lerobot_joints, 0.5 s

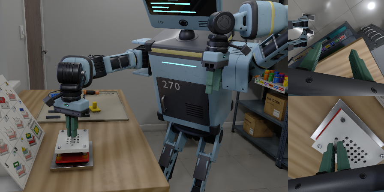R joints 106 11 -74 49 -104 98 26, 646 -134 118, -1 0 -100, 17 -99 0, 6. L joints -5 133 49 119 -52 82 144, 381 246 295, 1 0 -100, 100 -1 1, 56. Torso joints 443. Base. Camera 1220 533 491, -80 -53 -26, -56 83 5
{"right_j1.pos": 106.4, "right_j2.pos": 11.3, "right_j3.pos": -73.7, "right_j4.pos": 48.8, "right_j5.pos": -104.0, "right_j6.pos": 98.0, "right_j7.pos": 25.9, "right_grip.pos": 6, "left_j1.pos": -5.1, "left_j2.pos": 132.7, "left_j3.pos": 48.8, "left_j4.pos": 119.4, "left_j5.pos": -52.0, "left_j6.pos": 82.2, "left_j7.pos": 143.7, "left_grip.pos": 50, "t1.pos": 443.4, "forward.pos": 0.0, "left.pos": 0.0, "turn_left.pos": 0.0}

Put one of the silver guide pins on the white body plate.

{"right_j1.pos": 105.2, "right_j2.pos": 11.6, "right_j3.pos": -74.0, "right_j4.pos": 49.2, "right_j5.pos": -104.5, "right_j6.pos": 96.7, "right_j7.pos": 25.9, "right_grip.pos": 0, "left_j1.pos": -5.1, "left_j2.pos": 132.7, "left_j3.pos": 48.8, "left_j4.pos": 119.4, "left_j5.pos": -51.9, "left_j6.pos": 82.2, "left_j7.pos": 143.7, "left_grip.pos": 50, "t1.pos": 443.5, "forward.pos": 0.0, "left.pos": 0.0, "turn_left.pos": 0.0}
